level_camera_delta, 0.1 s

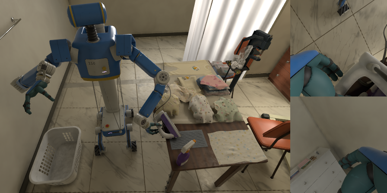R -518 623 525, 57 37 -74, -81 10 -57, 96, tips 15 -12 123, 21 106 124, 4 106 125. L 104 1057 668, 90 37 23, 35 -93 14, 45, tips 15 -17 124, 21 -76 126, 4 -77 125. Base. Camera 1837, 0 73 69, 100 0 0

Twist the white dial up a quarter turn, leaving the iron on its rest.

L504502501500500500501t500501500i500499500m500500500 B500500500
